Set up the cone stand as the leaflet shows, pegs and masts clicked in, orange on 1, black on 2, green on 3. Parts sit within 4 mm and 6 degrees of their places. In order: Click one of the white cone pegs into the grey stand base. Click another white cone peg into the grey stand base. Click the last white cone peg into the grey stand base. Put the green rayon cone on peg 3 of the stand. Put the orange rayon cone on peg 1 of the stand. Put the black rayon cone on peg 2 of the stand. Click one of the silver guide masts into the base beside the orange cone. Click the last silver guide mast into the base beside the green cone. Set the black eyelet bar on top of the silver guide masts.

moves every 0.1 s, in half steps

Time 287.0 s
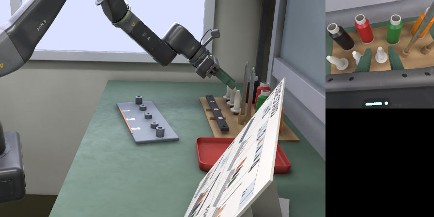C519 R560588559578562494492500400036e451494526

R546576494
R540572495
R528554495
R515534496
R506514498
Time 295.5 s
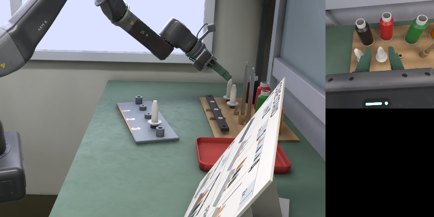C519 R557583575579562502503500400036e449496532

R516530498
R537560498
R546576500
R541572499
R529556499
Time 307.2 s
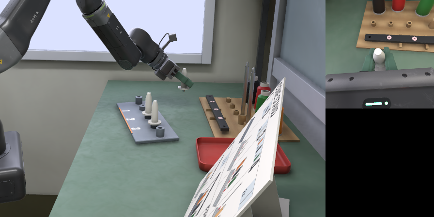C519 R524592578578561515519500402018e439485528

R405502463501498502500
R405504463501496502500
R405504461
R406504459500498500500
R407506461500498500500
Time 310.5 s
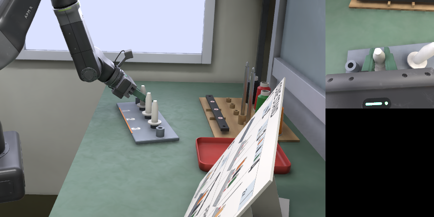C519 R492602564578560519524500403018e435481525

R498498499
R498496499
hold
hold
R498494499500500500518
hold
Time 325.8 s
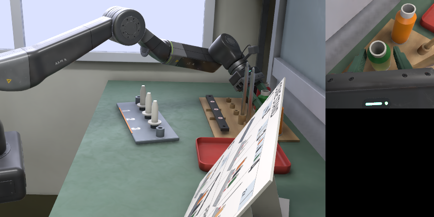C519 R583597543553564445428500431057e472538537

R498500499
R498500499500500500460
R498500499500500500490
R498500499500500500490
R498500499500500500490
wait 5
R498484499
R498466499
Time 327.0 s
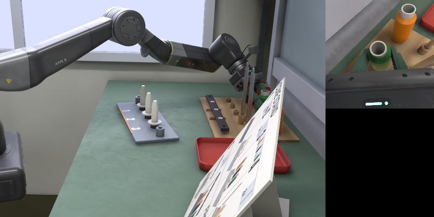C519 R583596543553564445428500431045e472537537

R498448499
R492442502
R471448522500494500500
R448456545500486500500
R425460553500482500500
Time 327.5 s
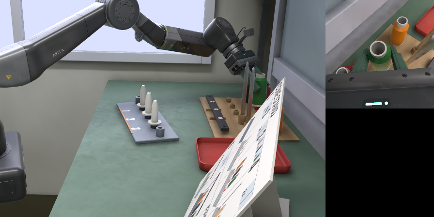C519 R577583549556564447431500427045e466524538

R413466548500480500500
R404472536500478500500
R398478523501478502500
R397484509501478502500
R397490494500478500500
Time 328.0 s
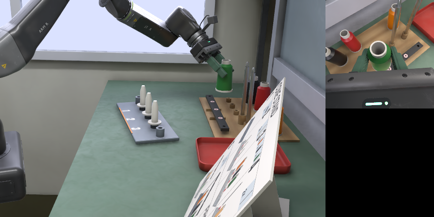C519 R551576558566564460448500415045e446496536

R398492475500478500500
R400492460501478502500
R406492449501478502500
R412492441501478502500
R418492435500478500500
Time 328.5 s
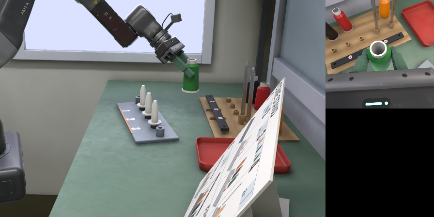C519 R524574547573564476468500405045e428476521

R422492432500480500500
R423492427500480500500
R425494427500478500500
R432494431501480502500
R445496440501484502500
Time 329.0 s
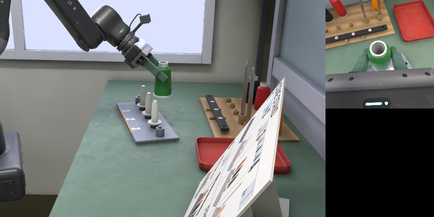C519 R503573529576564491488500401045e413464501

R468498465500490500500
R491498488
hold
hold
hold
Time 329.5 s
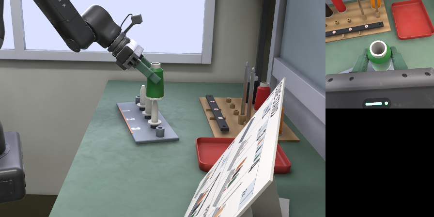C519 R499572524576564494492500400045e410462497

hold
hold
R501500502
hold
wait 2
R498502499
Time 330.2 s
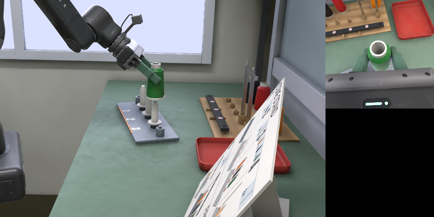C519 R499573525576564494492500400045e410462497

R498510499
R498522499
R499532498
R499544498
R498552499
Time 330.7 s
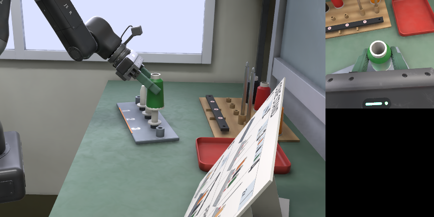C519 R499582524576564494492500400045e417465499

R498550501
R500542500
R499534498
R498524499
R498512499
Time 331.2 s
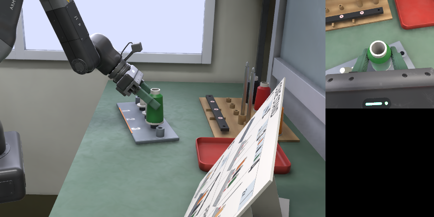C519 R499591524577564494492500400045e428470503

hold
R498502499
hold
R498502501500500500511
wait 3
R498502499501500502500
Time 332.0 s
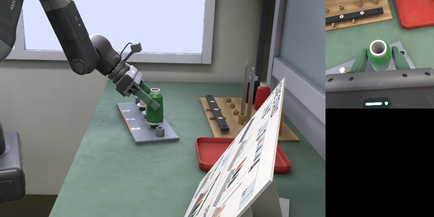C519 R499592524577564494492500400056e429470503

R499500498
R499494498
R504474499502496499500
R509452495502492501500
R523436484503492503500
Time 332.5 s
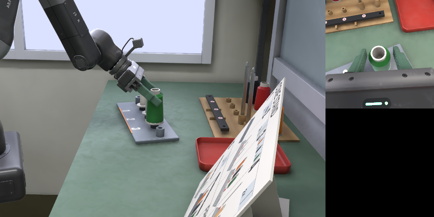C519 R500587524576565497495501400056e424467499

R538428473503492505504
R558432462503490505500
R571442454503490505506
R578454450502488506500
R582460451502484508500
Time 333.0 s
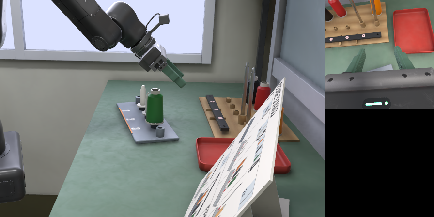C519 R517570513573569506505504400062e416463488

R586462456502482506500
R590462466501478502500
R593462475502472499500
R595460485501468498500
R592460496499466496500
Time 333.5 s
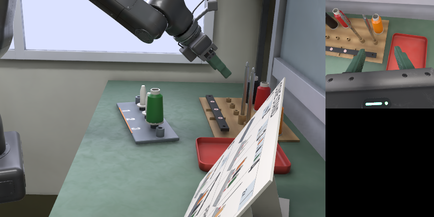C519 R543560505567570524529506404062e428468481

R588462503498466494500
R582466511500464492500
R577470517499464490500
R574480520499464490500
R570494521499464490500
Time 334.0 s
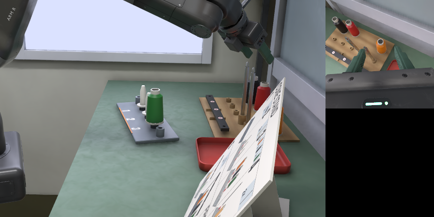C519 R566552508559567545560501420062e447479477

R565516518500464492500
R556536516500464494500
R541556514501464498500
R526568512502464499500
R513574511504464499500
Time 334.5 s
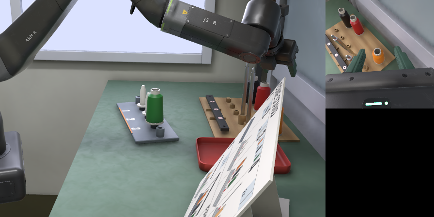C519 R580564512542565563584499445062e468499474

R505574509504464499500
R500572506504464499500
R495564503506468498500
R495538503504482499500
R497510503
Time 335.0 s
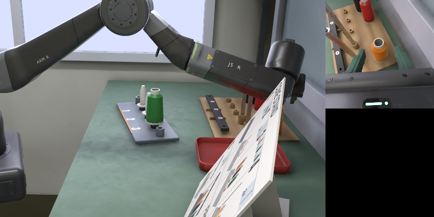C519 R581582513522562575596500472062e480519470

R497496503500500500500
R496498501
R499504504
R504524524
R508546545
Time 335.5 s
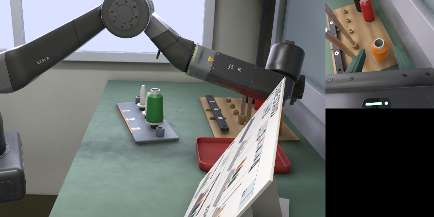C519 R581584515522562576596500472062e481521471

R511560555
R511562551
R507548535
R503530520
R498512509
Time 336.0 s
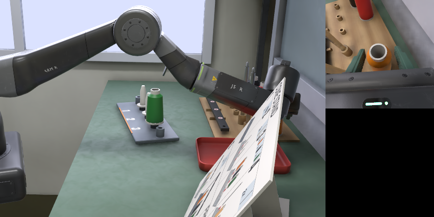C519 R584598526522562575596500472062e486531477

hold
hold
R498498501500500500460
R498500501500500500460
R498500501500500500460
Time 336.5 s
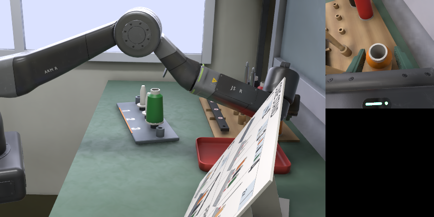C519 R585599527522562576596500472050e486532477

R496498501500500500460
R496498501500500500490
R498498501500500500490
R498498501500500500490
hold
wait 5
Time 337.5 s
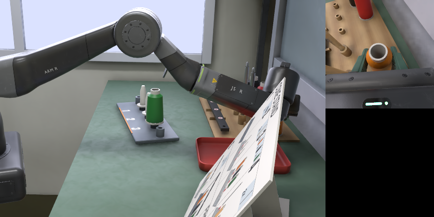C519 R585599526522562576596500472045e486532477

R495498503
hold
hold
hold
R496482501
R496462499
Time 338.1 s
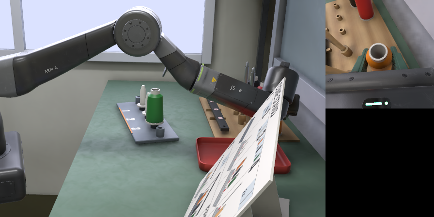C519 R584598527522562576596500472045e485531477

R493436489
R490416478500502500500
R486400471
R482394472
R478394473500502500500
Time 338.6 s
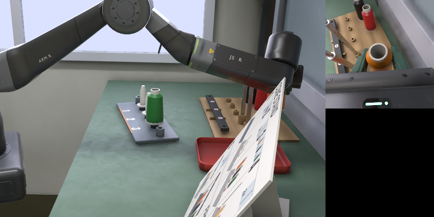C519 R582575521523562575596500471045e480517474

R474396472
R466396474500502500500
R459400478
R443408482
R432420485500502500500
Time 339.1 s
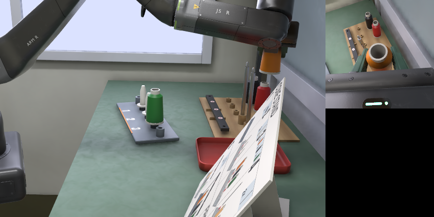C519 R572548514524561575595500469045e467498471

R418446497
R409476508
R406506519500502500500
R404528530
R403538540
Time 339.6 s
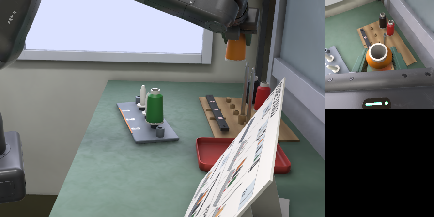C519 R548544516526561575594500466045e446478474

R407538548498500501500
R411538553498502501500
R412538559
R415538562500502500500
R420538565
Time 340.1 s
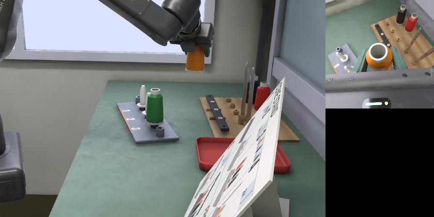C519 R523555532528561574594500465045e432469482

R421538569500502500500
R423538570
R424536572
R426536573500502500500
R429536575
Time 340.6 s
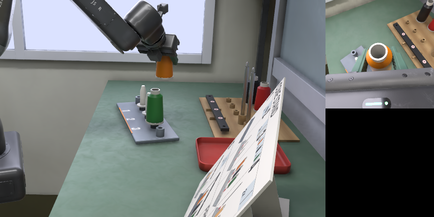C519 R503566552529561573593500463045e424466492

R431536574500502500500
R436532569500502500500
R445526558
R468514534
R490504509
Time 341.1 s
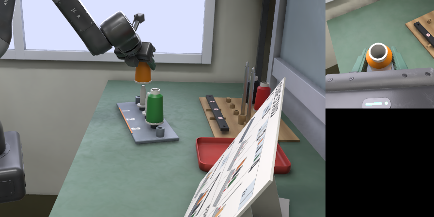C519 R488574568530562573593500462045e420467503

hold
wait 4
R499498498
hold
hold
R499504498
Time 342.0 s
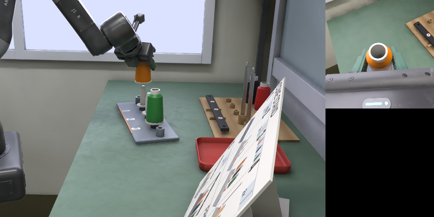C519 R488575568530561573593500462045e420467503

R499512498500502500500
R498522499
R498532499
R499544498
R500552500
